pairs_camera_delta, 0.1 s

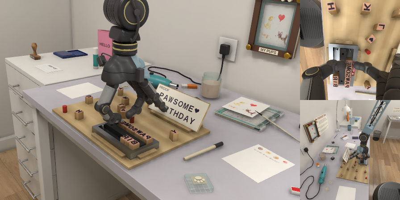R -70 49 795, -5 92 38, 72 -23 65, 18, tips 0 -22 158, 30 123 158, 0 19 160, -30 122 160. Base. Camera 399, 5 -92 -38

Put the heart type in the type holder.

position x=-1 y=-17 z=+19 rotation rx=+1.3 ry=-12.0 rz=-5.3 grip=+1 thumb thumb_x=+0 thumb_y=+0 thumb_z=+0 index index_x=+0 index_y=+1 index_z=-1 middle middle_x=+0 middle_y=+0 middle_z=+0 ring ring_x=+0 ring_y=+3 ring_z=-3 | base forward=+0 left=+0 turn_left=+0.0
